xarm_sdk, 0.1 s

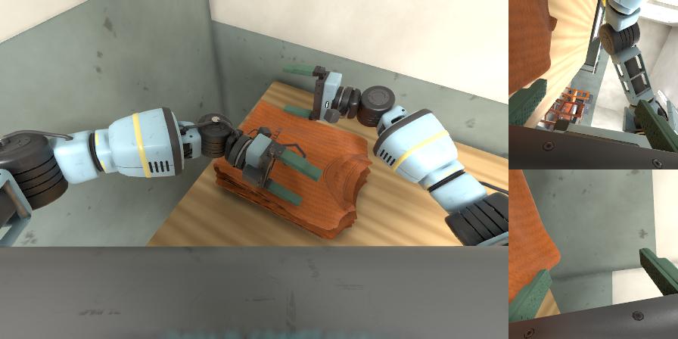R 646 -91 169, 44 89 -13, 6 11 99, 110. L 358 -95 173, -52 -85 -13, -6 -11 99, 110. Base. Head 0 57. Camera 143 -1 572, 54 0 -84, 0 -100 0
right.set_servo_cartesian([645.9, -90.5, 169.0, 97.5, -0.2, 153.6])
right.set_gripper_position(850)
left.set_servo_cartesian([358.1, -95.1, 173.3, 97.2, 0.1, -31.3])
left.set_gripper_position(850)
base.move(0.0, 0.0, 0.0)
head.move(-0.1, 57.2)

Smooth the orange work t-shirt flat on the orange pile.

right.set_servo_cartesian([656.1, -69.4, 176.0, 98.5, -0.2, 153.5])
left.set_servo_cartesian([373.6, -68.7, 180.8, 97.1, 0.2, -31.4])
